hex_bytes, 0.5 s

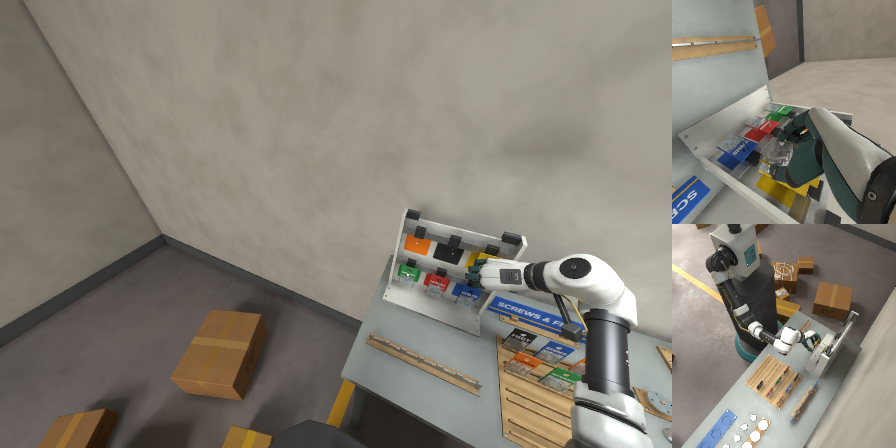R 415 509 406, 29 75 60, -95 18 24, 40, tips 15 17 124, 21 68 125, 4 76 126, -13 72 122, -28 70 110. Base. Camera 751, 0 60 80, 100 0 0

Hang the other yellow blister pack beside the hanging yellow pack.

76F7EC96B800800800BCC800800800800800800800800800800800800800800800800800800
